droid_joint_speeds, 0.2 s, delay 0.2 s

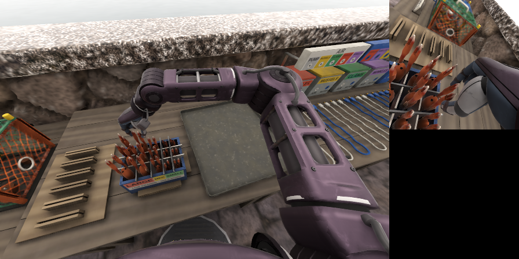R joints 97 9 -89 102 88 -53 18, 395 181 182, -3 3 -100, 19 98 2, 18, tips 12 18 104, 13 58 106, 6 38 54, -9 35 48, -18 35 44. Torso joints 635. Base. Head -1 50. Camera 128 -3 520, 64 -2 -77, -3 -100 0

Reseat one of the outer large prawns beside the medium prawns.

[-0.01, -0.01, -0.01, 0.00, -0.02, 0.01, 0.01, 0.96, 0.000, 0.000, 0.000, 0.000, 0.000, 0.000, 0.000, 0.000, 0.000, 0.000, 0.000, 0.000, 0.000, 0.000, 0.000, 0.000, 0.000, 0.000, 0.00, 0.00, 0.00]
